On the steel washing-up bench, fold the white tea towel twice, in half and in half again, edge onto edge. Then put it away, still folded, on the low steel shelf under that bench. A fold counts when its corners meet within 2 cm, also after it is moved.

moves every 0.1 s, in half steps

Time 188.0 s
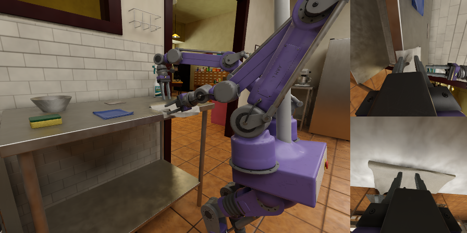C514 R484535507517597483571500570035e569479479 L486541459433542561469409528030e590454371

R500500500500500500500
hold
R500500500
R503502499500502500500 L502502501500500500518
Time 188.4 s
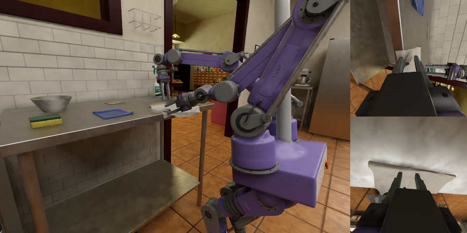C514 R484535507517597483571500570035e569479479 L486542459433542561469409528030e590454371

R517514497500508500500 L507510505
R533528494500514500500 L514514512500500500520
R531532494500510500500 L518510520
R519528496500506500500 L519504525
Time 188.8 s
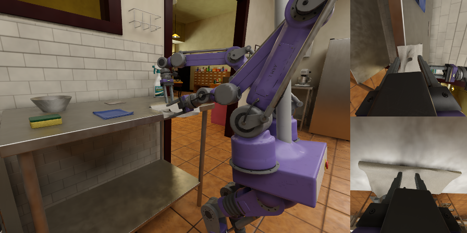C514 R489541506516597482576500565035e575473478 L490544462433542561469409528050e585453371

R508524498 L515498527
R503520499 L509492526500500500492
R501514498 L505484518
L498478510500500500484
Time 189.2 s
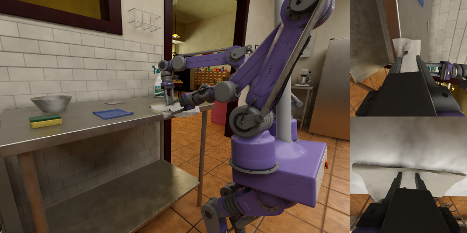C514 R490545506515597482577500564035e576472478 L491541467433542561469409529036e582453368

R500502500 L491478506
L483486503500500500497
L482494495
L482498487
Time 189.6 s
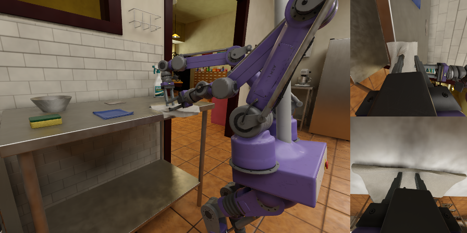C514 R490545506516597482577500564035e576472478 L488539467433542561469409529031e584453368

L483502483
L484502484
L490502490
L495502494
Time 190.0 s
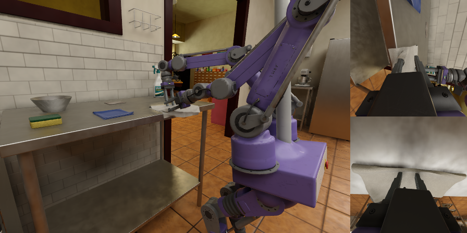C514 R490545506516597482577500564035e576472478 L485539464433542561469409529031e586453371

hold
hold
hold
hold
